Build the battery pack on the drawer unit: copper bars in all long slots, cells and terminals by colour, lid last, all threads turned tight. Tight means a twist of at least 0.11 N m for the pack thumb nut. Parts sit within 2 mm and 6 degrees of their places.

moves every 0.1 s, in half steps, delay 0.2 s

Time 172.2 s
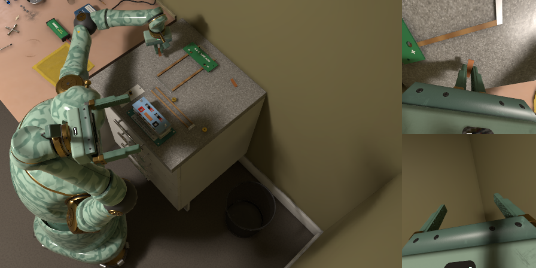C563 R472693352596489524525503403110e456760335 L466869535501600501404501471011e395827536

L489478376498478501500e527486499
L489478376498478501500
L490476378498478501500
L490478378498478501500
L490478378498478501500
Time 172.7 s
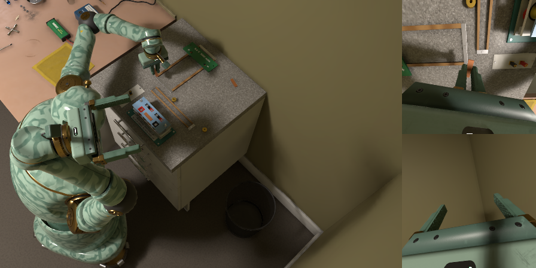C563 R472693352596489524525503403110e455760335 L464863503500600501412501452011e400824536

L490478378496478501500
L491480382496480499500
L491490399497482499500
L491504422498486501500
L496516453498492501500
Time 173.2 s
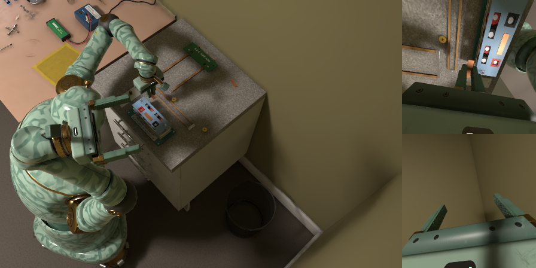C563 R472693352596489524525504403110e455760335 L461858472501600501423501436011e421821531

L498524477
L499516492
hold
hold
L499502498488498502500
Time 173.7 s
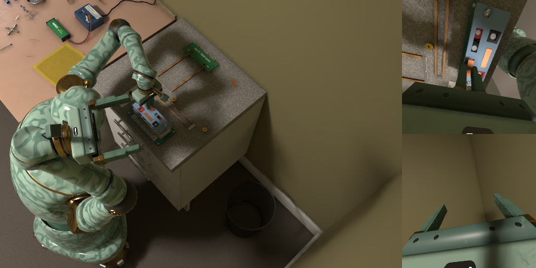C563 R472693352596489524525503403110e455760335 L460862463500600500427500432011e431823526

L499504496479498506500
L497506499482500504500
L498506501
L499502503
L498500505
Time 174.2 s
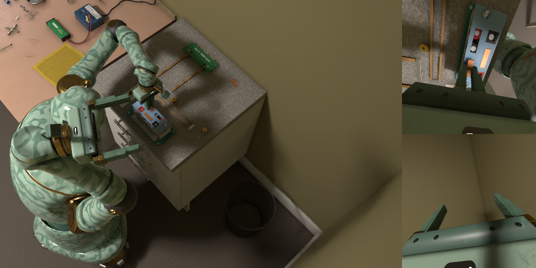C563 R472693352596489524525503403110e456760335 L460863463498599489427491432011e427827528

L499500503506500500500
L498502501514500497500
L499504498516500496500
L499502498513500495500
L497502499508500497500
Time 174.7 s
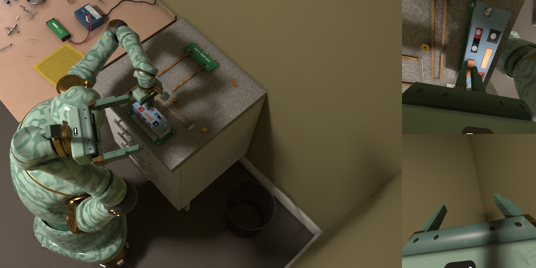C563 R472693352596489524525504403110e455760335 L460864463499600496427496432011e428826528

hold
hold
L500500500
L500500500500500500510
L500500500500500500505
hold
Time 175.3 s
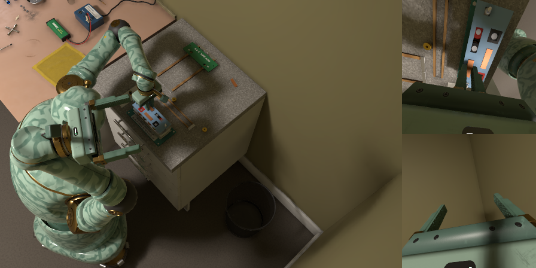C563 R472693352596489524525503403110e456760335 L460864463500600500427500432011e430825527

hold
hold
L501488502
L502476510500500500508
L510480535500502500500
L520492561500504500500
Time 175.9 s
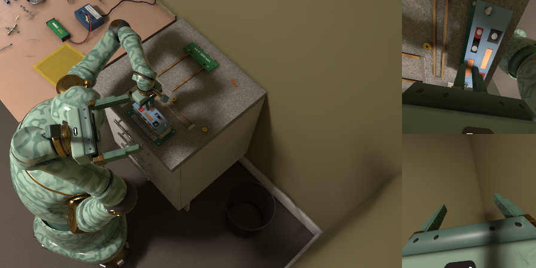C563 R472693352596489524525503403110e455760335 L460863463500600500427500432016e430824527

L530500587500504500500
L537502606502506499500
L539504618502506499500
L539504620502506499500
L542506621502506499500
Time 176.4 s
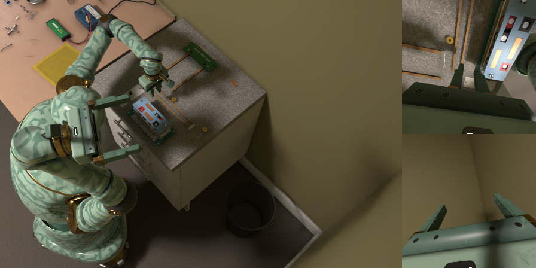C563 R472693352596489524525503403110e455760335 L467861481500600500425500434024e418823532

L542506621502506499500
L542506621502506499500
L542504621502506499500
L542506621502506499500
L542506621504508499500
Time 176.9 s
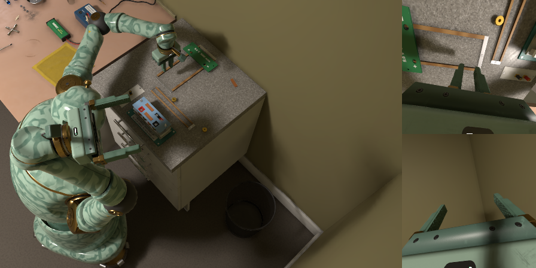C563 R472693352596489524525503403110e455760335 L478863513500600499421499439024e410823534

L541504617504508499500
L539504613502506499500
L534504598502504499500
L527506575504504499500
L516514543
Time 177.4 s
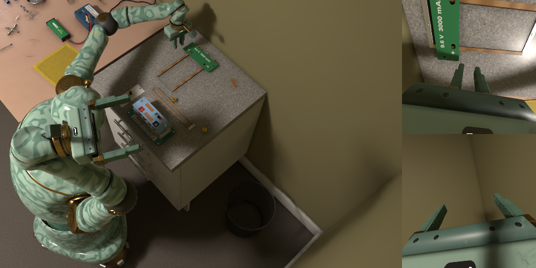C563 R472693352596489524525503403110e455760335 L488864545499600499417499444024e419821531

L509518518
L504512505
hold
hold
hold
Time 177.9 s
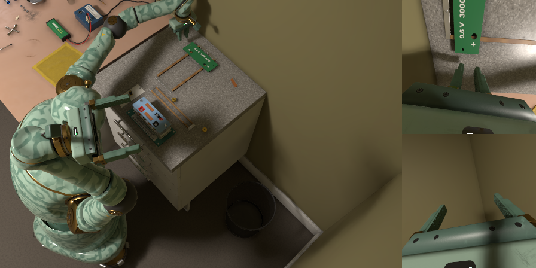C563 R472693352596489524525503403110e455760335 L492868556500600500416500445024e426821528

B501499500
B503495498
B506490496
B510485494
L501498497 B513481492
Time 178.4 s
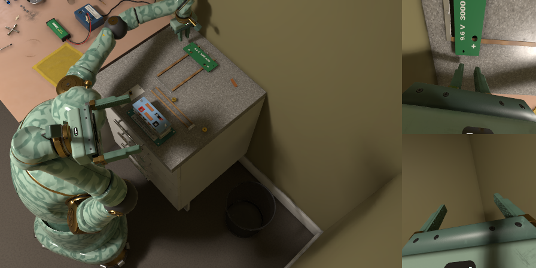C563 R472693351597489524524503403110e456760334 L494868555500600500416500445024e427821528

B516477491
B518473489
B519470488
B520469487
B522468487
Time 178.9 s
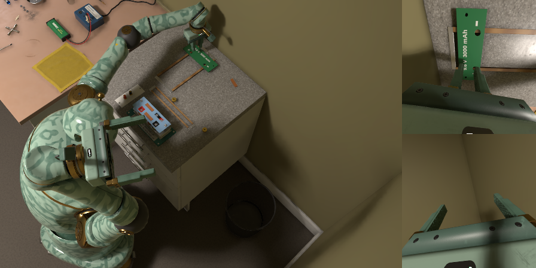C563 R481693337597489521521503402110e464760322 L510868540500600500414500448024e440821517

B522467487
B521468488
B520470488
B518472489
B516475490
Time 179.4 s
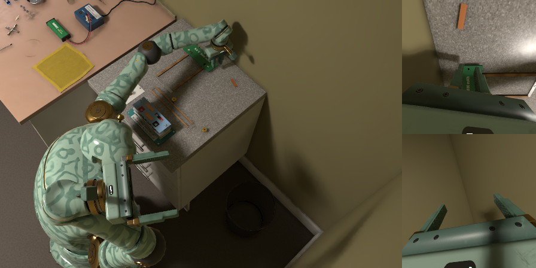C563 R494693317598489516516504401110e475760303 L532868519500600500412500452024e461821499

B514479491
B512483493
B508488495
B504493497
hold
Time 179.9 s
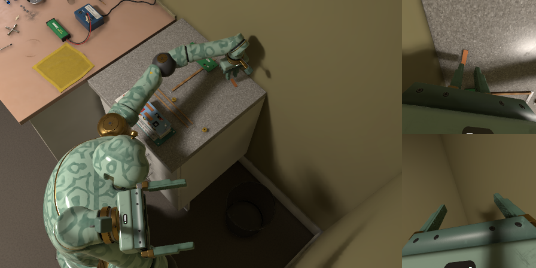C563 R501693303599489513513504401110e483760289 L546868503500600500411500455024e476821485

hold
hold
hold
hold
hold
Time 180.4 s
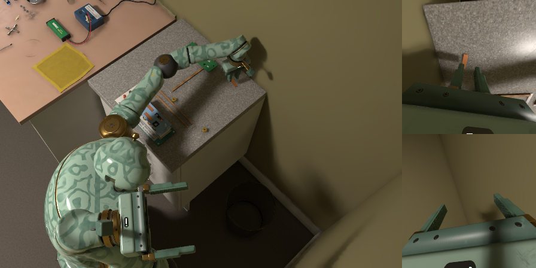C563 R501693302599489512513503401110e483760287 L547868502500600500410500456024e478821483

hold
L506502504
L512508505
L511518503
L506524504500502500500
L502516504
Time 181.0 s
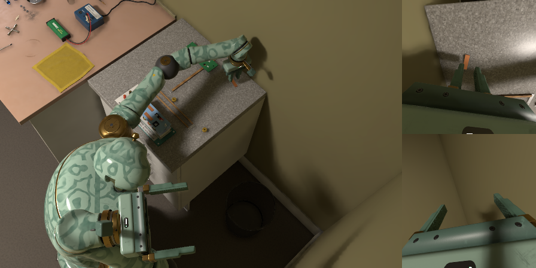C563 R501693302599489512513503401110e483760287 L548869503500600500411500455024e479822482

L500504500
hold
hold
L500518500500498500497
L503536501499496498500
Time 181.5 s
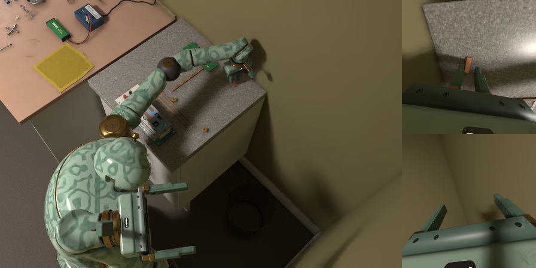C563 R501693302599489512513503401110e483760287 L549872503500600500410500456024e481823481

L504536500499496498500
L500524500
L499510498
hold
hold
